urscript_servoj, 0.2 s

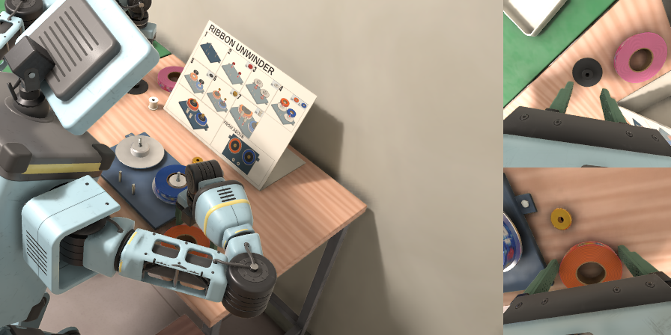R joints 114 63 -90 132 85 -88 67, 383 -259 877, 0 -1 -100, 3 -100 1, 110. L joints 127 36 -96 59 -84 93 -121, 647 337 962, 0 1 -100, 60 -80 0, 51. Torso joints 384. Base. Camera -331 -908 2054, 58 43 -69, 70 -70 15
servoj([1.9838, 1.0981, -1.5761, 2.3073, 1.4791, -1.5399, 1.1765]) # right
rq_move(1) # right
servoj([2.2129, 0.6331, -1.6668, 1.0273, -1.4730, 1.6212, -2.1036]) # left
rq_move(137) # left
set_torso([0.384])
set_base([0.000, 0.000, 0.0000])

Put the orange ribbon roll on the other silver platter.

servoj([1.9616, 1.0971, -1.5869, 2.3040, 1.4506, -1.5231, 1.1770]) # right
